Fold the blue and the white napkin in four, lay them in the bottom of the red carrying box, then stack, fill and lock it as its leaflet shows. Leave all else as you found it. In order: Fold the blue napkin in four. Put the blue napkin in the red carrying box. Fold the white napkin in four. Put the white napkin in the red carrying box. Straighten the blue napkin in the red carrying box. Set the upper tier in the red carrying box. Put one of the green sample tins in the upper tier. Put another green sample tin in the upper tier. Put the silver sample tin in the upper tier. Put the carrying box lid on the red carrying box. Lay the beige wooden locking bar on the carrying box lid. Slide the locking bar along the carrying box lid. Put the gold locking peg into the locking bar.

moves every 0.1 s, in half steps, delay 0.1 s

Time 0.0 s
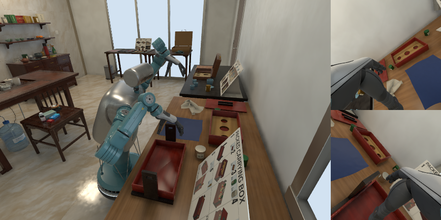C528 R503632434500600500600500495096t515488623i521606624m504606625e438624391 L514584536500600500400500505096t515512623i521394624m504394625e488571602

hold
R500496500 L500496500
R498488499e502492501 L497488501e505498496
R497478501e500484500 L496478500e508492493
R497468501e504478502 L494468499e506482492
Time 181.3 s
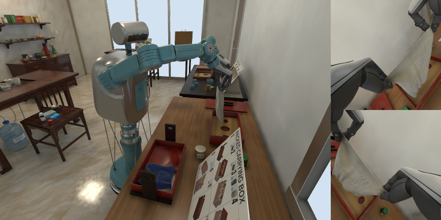C528 R573582464500600500600500494000t513540624i521546624m505549626e483536433 L587582515499600500411499545000t516460624i517449625m504455624e532560586

hold
hold
B497502500
B488507499
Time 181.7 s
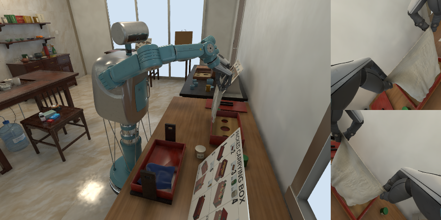C528 R573582464500600500600500494000t513540624i521546624m505549626e484536433 L587582515500600500411500545000t516460624i517449625m504455624e532560586

B475515499
B466520499
B466520498
B475515498
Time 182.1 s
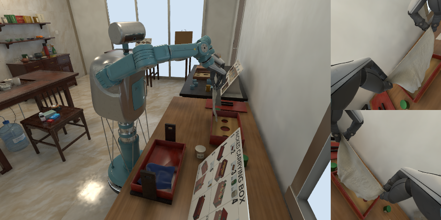C528 R565582472500600500600500494000t513540624i521546624m505549626e476536440 L579582523500600500411500545000t516460624i517449625m504455624e524560594

hold
hold
hold
hold
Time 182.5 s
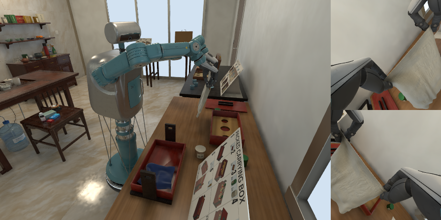C528 R560582477500600500600500494000t513540624i521546624m505549626e470536446 L574582528500600500411500545000t516460624i517449625m504455624e519560599

hold
hold
hold
hold
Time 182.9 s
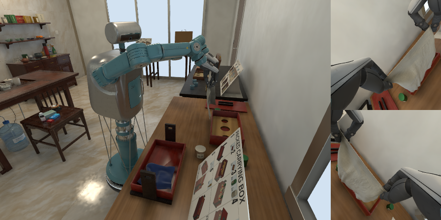C528 R560582477500600500600500494000t513540624i521546624m505549626e470536445 L574582528500600500411500545000t516460624i517449625m504455624e520560598

hold
hold
hold
hold
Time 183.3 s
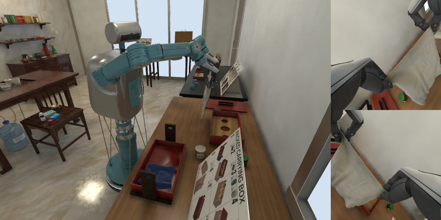C528 R560582477500600500600500494000t513540624i521546624m505549626e470536445 L574582528500600500411500545000t516460624i517449625m504455624e519560598

hold
hold
hold
hold
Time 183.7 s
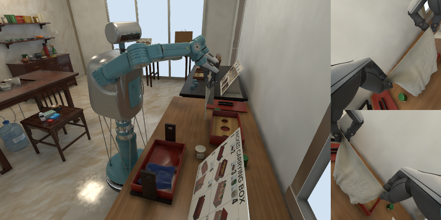C528 R560582477500600500600500494000t513540624i521546624m505549626e470536445 L574582528500600500411500545000t516460624i517449625m504455624e519560598

hold
hold
hold
hold
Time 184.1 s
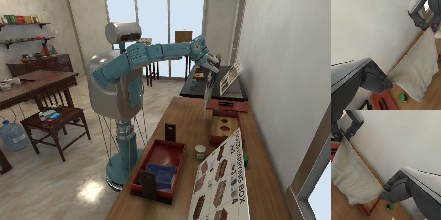C528 R560582477500600500600500494000t513540624i521546624m505549626e470536445 L574582528500600500411500545000t516460624i517449625m504455624e519560598

hold
hold
hold
hold
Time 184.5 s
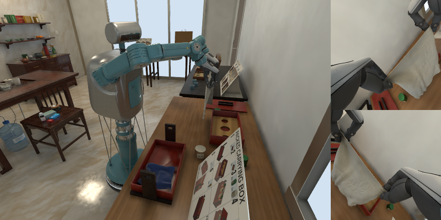C528 R560582477500600500600500494000t513540624i521546624m505549626e470536445 L574582528500600500411500545000t516460624i517449625m504455624e519560598

hold
hold
hold
hold
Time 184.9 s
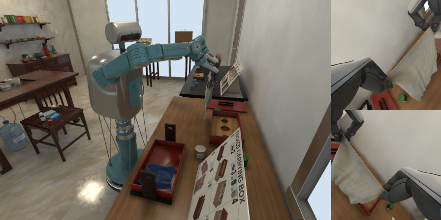C528 R560582477500600500600500494000t513540624i521546624m505549626e470536445 L574582528500600500411500545000t516460624i517449625m504455624e519560598

hold
hold
hold
hold
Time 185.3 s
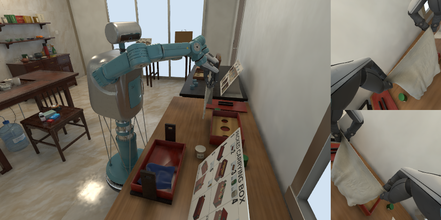C528 R560582477500600500600500494000t513540624i521546624m505549626e470536445 L574582528500600500411500545000t516460624i517449625m504455624e519560598

hold
hold
hold
hold
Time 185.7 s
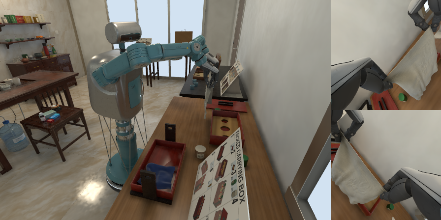C528 R560582477500600500600500494000t513540624i521546624m505549626e470536445 L574582528500600500411500545000t516460624i517449625m504455624e519560598

hold
hold
hold
hold
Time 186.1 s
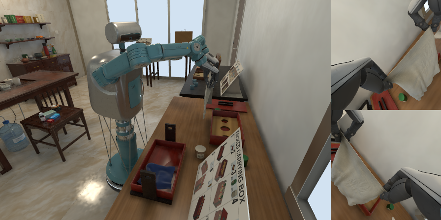C528 R560582477500600500600500494000t513540624i521546624m505549626e470536445 L574582528500600500411500545000t516460624i517449625m504455624e519560598

hold
hold
hold
hold
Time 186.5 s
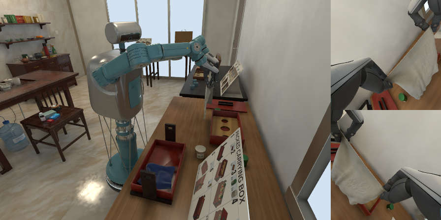C528 R560582477500600500600500494000t513540624i521546624m505549626e470536445 L574582528500600500411500545000t516460624i517449625m504455624e519560598

hold
hold
hold
hold
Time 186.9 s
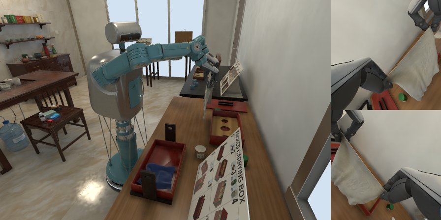C528 R560582477500600500600500494000t513540624i521546624m505549626e470536445 L574582528500600500411500545000t516460624i517449625m504455624e519560598

hold
hold
hold
hold
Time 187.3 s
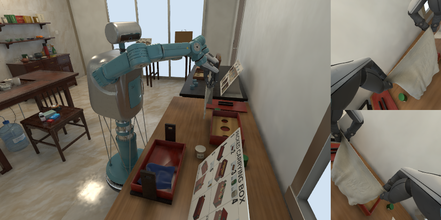C528 R560582477500600500600500494000t513540624i521546624m505549626e470536445 L574582528500600500411500545000t516460624i517449625m504455624e519560598

R492522503 L492524503
R484548505 L484548505
R478568507 L478568507
R476574508500498500500 L475574505
